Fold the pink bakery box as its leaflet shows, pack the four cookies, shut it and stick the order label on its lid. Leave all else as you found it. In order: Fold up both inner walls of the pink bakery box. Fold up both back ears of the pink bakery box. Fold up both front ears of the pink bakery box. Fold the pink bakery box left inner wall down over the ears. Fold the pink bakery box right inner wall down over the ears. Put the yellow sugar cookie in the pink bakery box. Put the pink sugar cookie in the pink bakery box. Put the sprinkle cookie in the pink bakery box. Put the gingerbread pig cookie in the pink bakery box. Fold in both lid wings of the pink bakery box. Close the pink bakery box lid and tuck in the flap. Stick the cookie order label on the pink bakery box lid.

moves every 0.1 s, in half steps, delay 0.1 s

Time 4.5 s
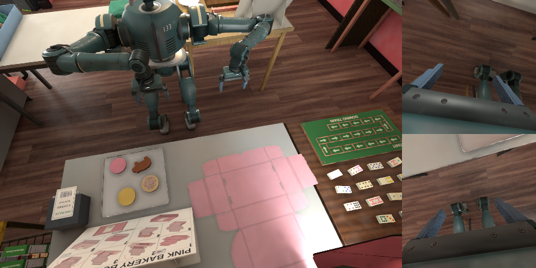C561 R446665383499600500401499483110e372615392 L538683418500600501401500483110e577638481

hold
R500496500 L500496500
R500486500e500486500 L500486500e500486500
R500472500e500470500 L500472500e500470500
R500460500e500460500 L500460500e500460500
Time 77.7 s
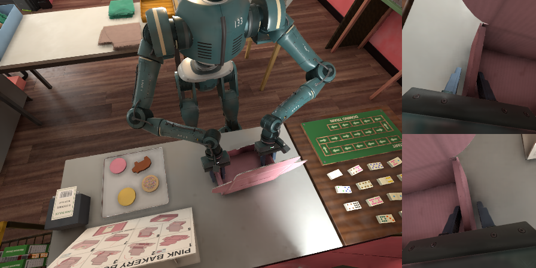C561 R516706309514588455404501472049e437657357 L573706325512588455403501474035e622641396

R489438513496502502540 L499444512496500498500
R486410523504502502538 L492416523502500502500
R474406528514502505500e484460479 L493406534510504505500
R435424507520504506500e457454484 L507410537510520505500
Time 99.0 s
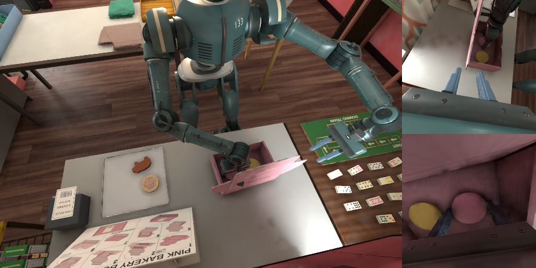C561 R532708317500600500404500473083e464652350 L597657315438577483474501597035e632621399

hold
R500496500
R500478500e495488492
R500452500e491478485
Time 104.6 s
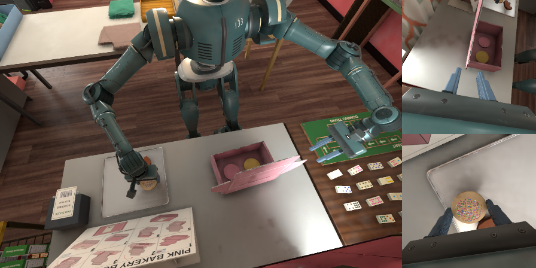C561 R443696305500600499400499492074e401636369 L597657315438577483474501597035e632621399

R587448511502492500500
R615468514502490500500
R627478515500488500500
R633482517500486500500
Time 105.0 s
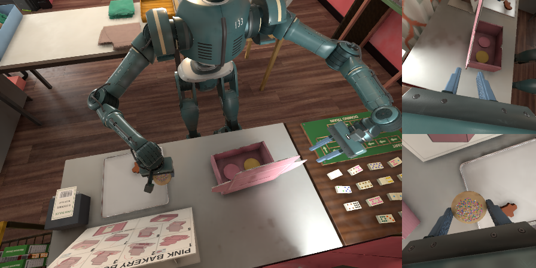C561 R469686308499600499402499483074e411639360 L597657315438577483474500597035e632621399

R635484518500488498500e584516451
R635486518500488498500
R635486520500488500500
R631490521500492500500
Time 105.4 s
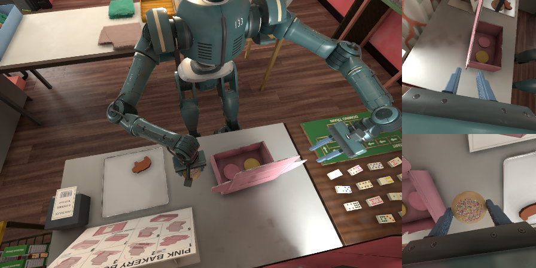C561 R495684311500600499403499475074e431643350 L597657315438577483474501597035e632621399

R627496523500496500500
R624500527
R624502527
R624504527500500498500
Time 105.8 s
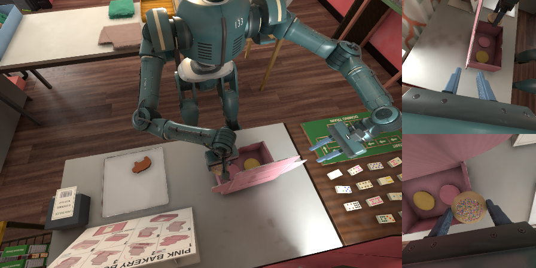C561 R526683317499600500404499473074e455644345 L597657315438577483474501597035e632621399

R626502529e608486501
R620502528
R608502525
R585502519
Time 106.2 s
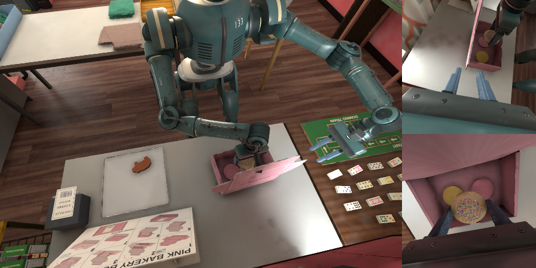C561 R548684322499600500404499473074e478641347 L597657315438577483474501597035e632621399

R557500511
R528500504
hold
hold
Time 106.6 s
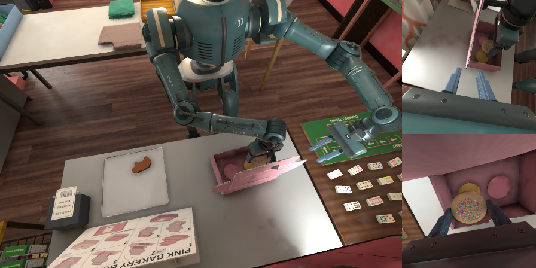C561 R556684323500600499404500473074e486639349 L597657315438577483474501597035e632621399

hold
hold
R498518500
R498538500
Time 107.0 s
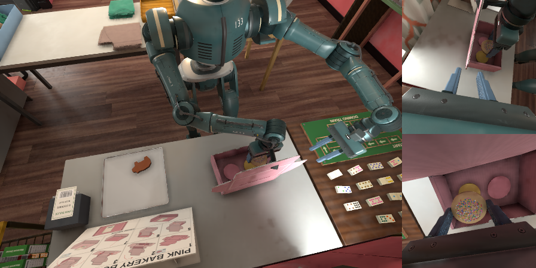C561 R556685323500600499404500473074e485640349 L597657315438577483474501597035e632621399

R498560500
R498570500
R498566500500498500500
R498552500
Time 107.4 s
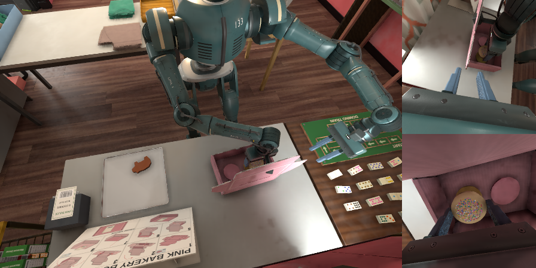C561 R555700323500600499404500472074e486645352 L597657315438577483474501597035e632621399

R498538500
R500528500
R500516500
hold
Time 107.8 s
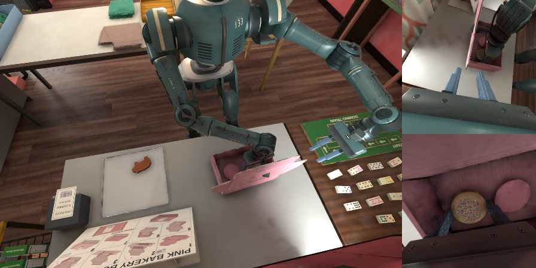C561 R555705323500600499404500472074e486647353 L597657315438577483474501597035e632621399

hold
hold
R500498500500500500515
hold
R500500500
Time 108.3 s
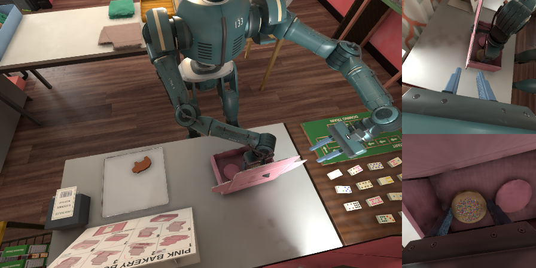C561 R555705323500600499404500472084e486647353 L597657315438577483474501597035e632621399

hold
hold
hold
R500486500
R500464500
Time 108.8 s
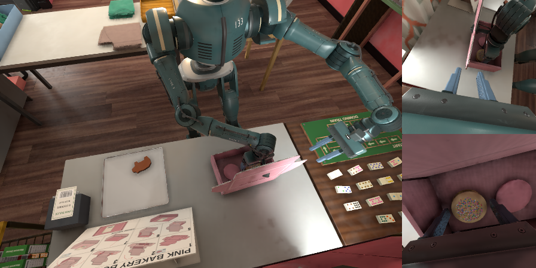C561 R555705323500600499404500472089e486647353 L597657315438577483474501597035e632621399

R500436500e494474481
R498410500
R474408494500504500500
R431430484502512500500
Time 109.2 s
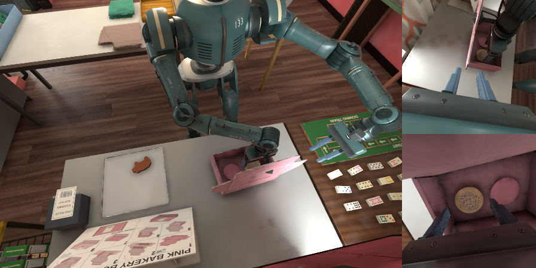C561 R553687323500600499404500473089e482641348 L597657315438577483474501597035e632621399

R392460475502518500500
R368486469500522500500
R356500466500524502500e367500485
R352502467502524502500e364486492
